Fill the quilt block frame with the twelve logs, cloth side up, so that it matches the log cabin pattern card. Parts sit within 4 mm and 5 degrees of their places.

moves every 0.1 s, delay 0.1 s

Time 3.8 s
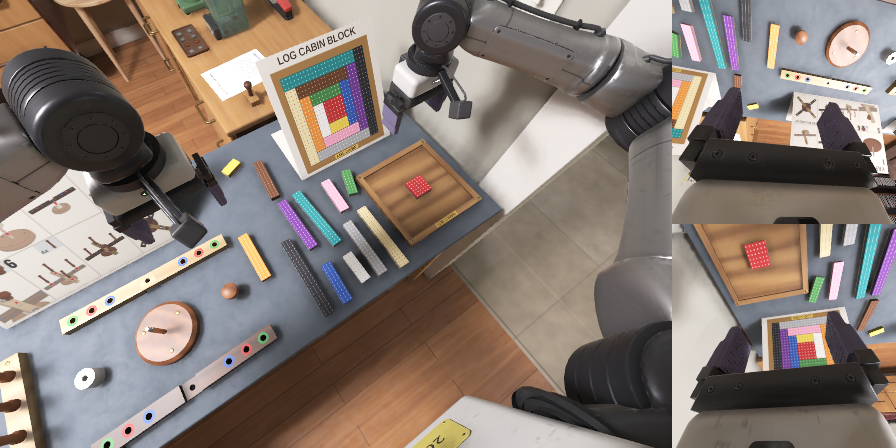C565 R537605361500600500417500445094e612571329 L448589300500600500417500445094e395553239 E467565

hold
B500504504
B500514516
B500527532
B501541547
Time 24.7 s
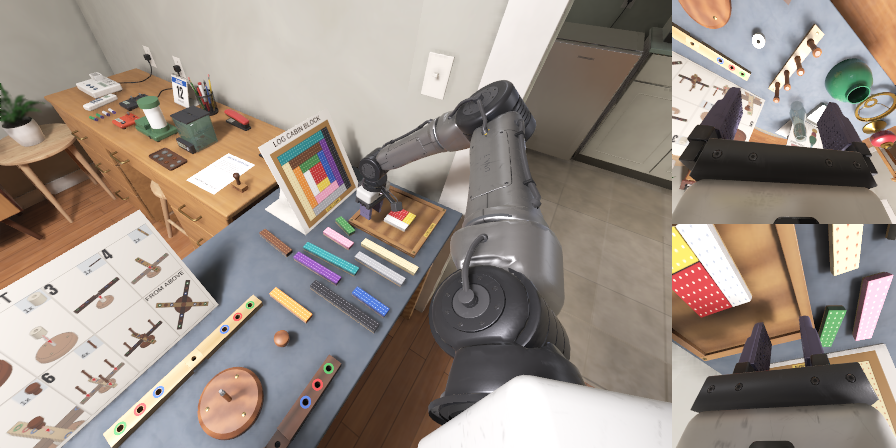C547 R527666414500600500429500429038e567566371 L419598235500600500481500402094e425562154 E421547

R454510505500509500500
R466510504500507500500
R480508503500504500500
R490505502
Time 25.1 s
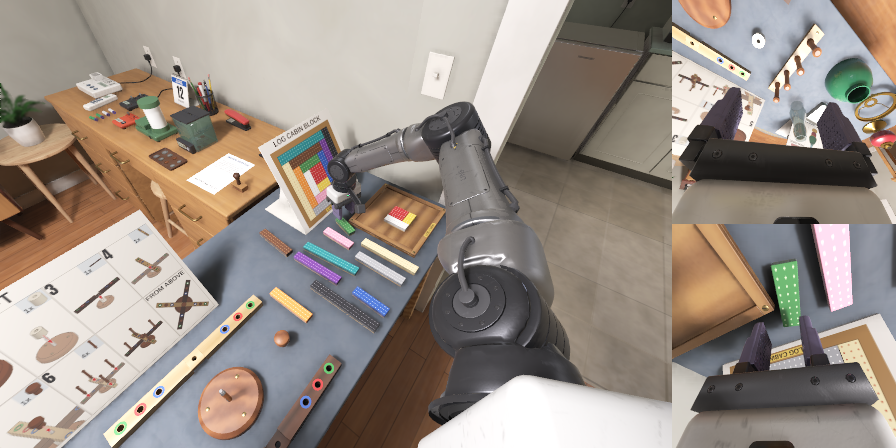C547 R504669417500600499419500442038e555576374 L419598235500600500481500402094e425562154 E421547

R497502501501501500500
hold
hold
hold
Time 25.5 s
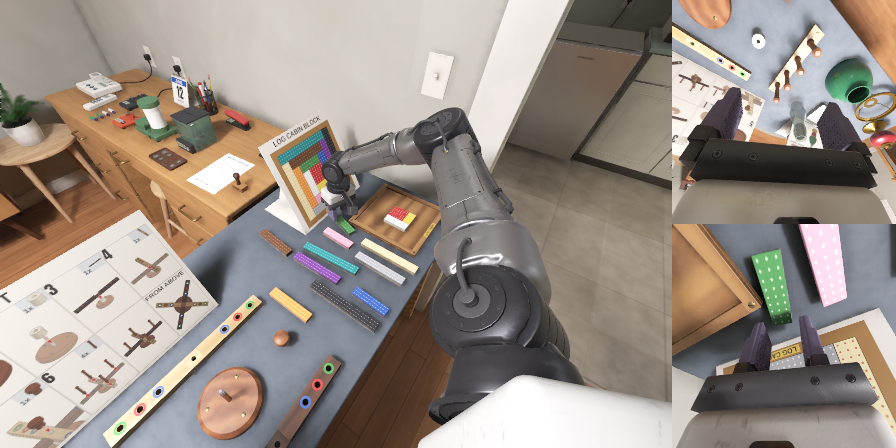C547 R501671418501600500418501443038e553578374 L419598235500600500481500402094e425562154 E421547

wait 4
R501508501
R501515501
R500515500
R500509499
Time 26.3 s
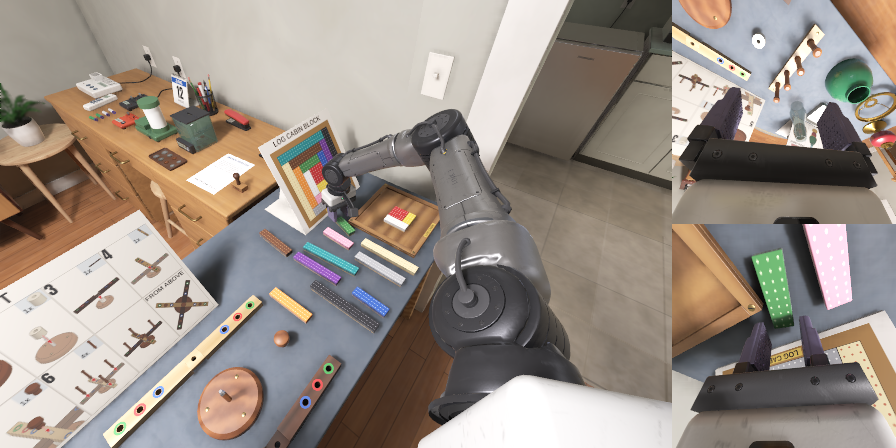C547 R501674418500600500418500443038e552580375 L419598235500600500481500402094e425562154 E421547

R500504500
hold
R500500500
hold
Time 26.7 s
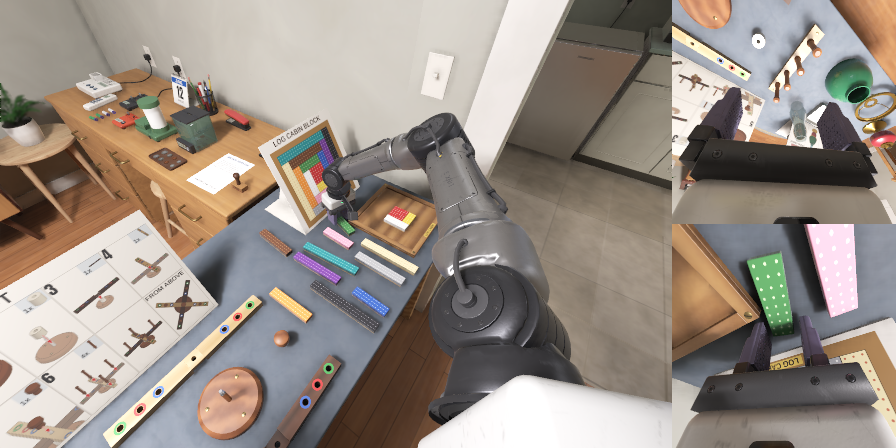C547 R501676418501600500418501443038e550581375 L419598235500600500481500402094e425562154 E421547

R500500500500500500463
R500500500
hold
hold
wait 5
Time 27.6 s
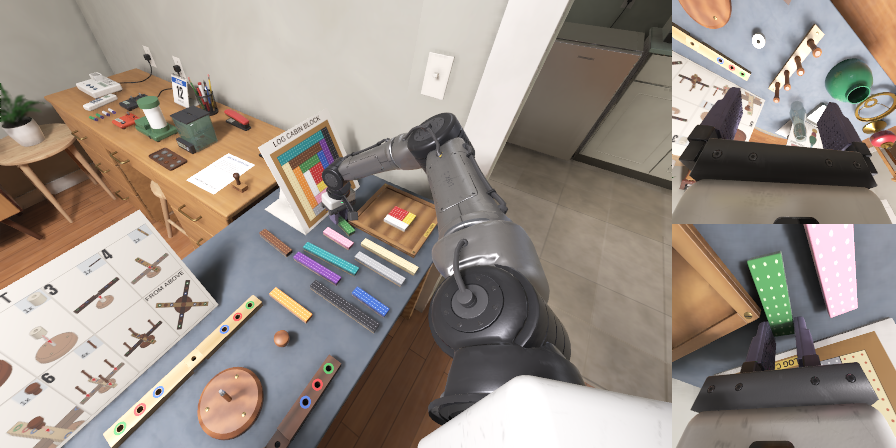C547 R501676418501600500418501443025e551581375 L419598235500600500481500402094e425562154 E421547

hold
R500498500
R500489500
R501479501
R506473503500504501500
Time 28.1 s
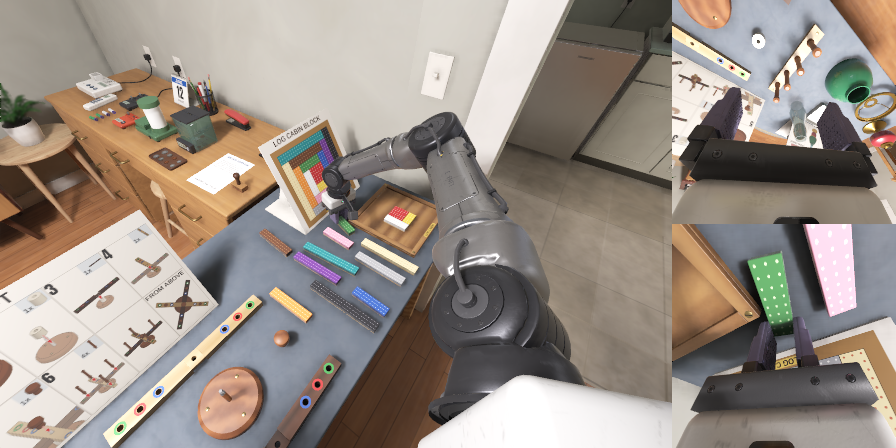C547 R501675418501600500418501443025e551580375 L419598235500600500481500402094e425562154 E421547

R512473504499510500500
R524479507499519500500
R534487511500527500500
R543494514500533500500e520488496
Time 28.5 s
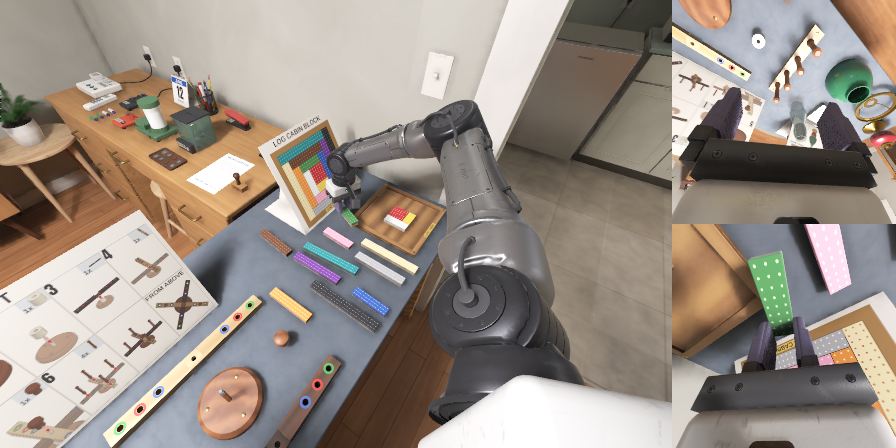C547 R506664419500600500411500455025e558574374 L419598235500600500481500402094e425562154 E421547

R548498515500537500500
R548501515500539500500
R549503516500538500500
R546505515500536500500
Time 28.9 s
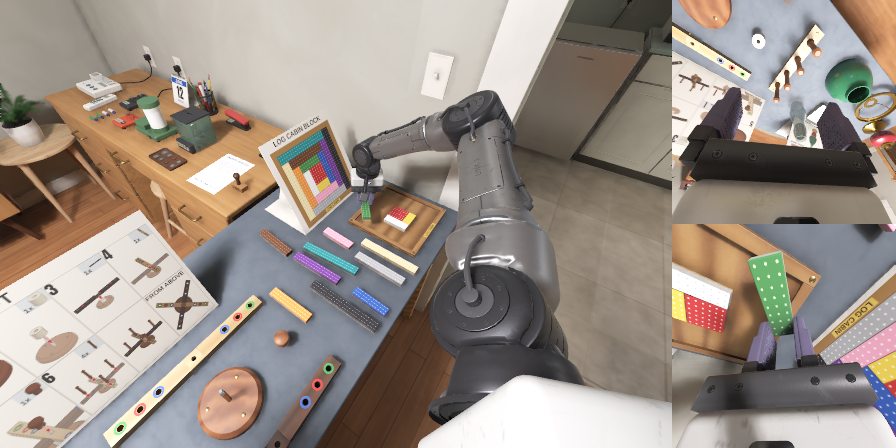C547 R522663425500600500400500498025e565569372 L419599235500600500481500402094e425563154 E421547

R543507514500533500500
R534509511500527499500
R525510508501520499500
R514508505501512500500
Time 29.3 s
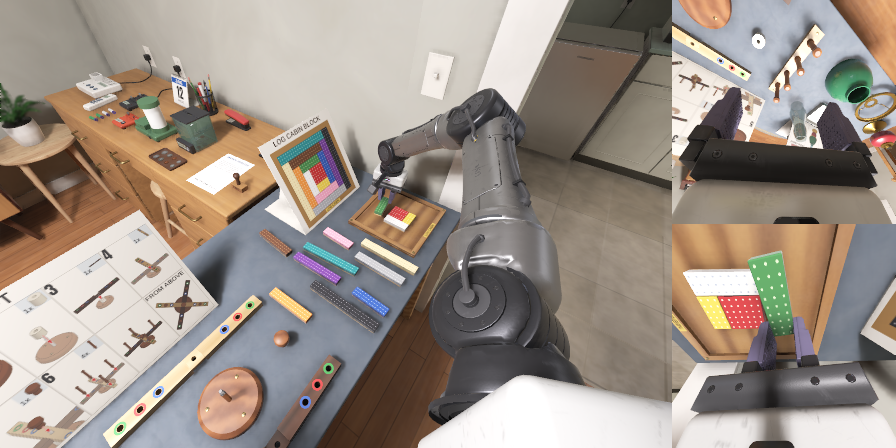C547 R542666431500600500413500550025e566569372 L419599235500600500481500402094e425563154 E421547

R507505502500506500500
R503502501
R501501500
hold
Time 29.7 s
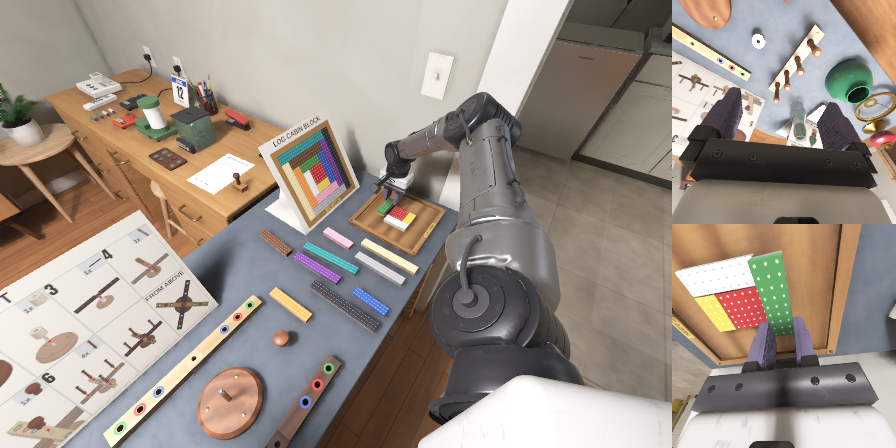C547 R547668433500600500420500560025e565570372 L419599235500600500481500402094e425563154 E421547

hold
hold
R500505500
R500509500
R501510499
